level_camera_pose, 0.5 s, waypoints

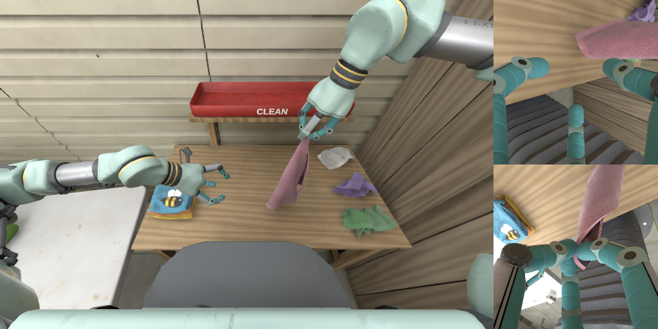R 157 279 352, -23 97 7, 42 17 -89, 0, tips 0 -7 143, 4 6 142, -9 -3 142. L -88 442 302, 62 73 29, 56 -67 48, 59, tips 0 38 146, 32 -19 147, -33 -19 147. Base. Head 0 48. Camera 701, 0 75 67, 100 0 0
R539570338477597507542517411000t500500500i500500500m500500500 L478610326562573529556433548059t500500500i500500500m500500500 B500500500 E500500

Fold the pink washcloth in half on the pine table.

R542568340480598508502508400032t500524483i473481472m533489472 L488615324576559529544421543066t500503500i503498500m496498500
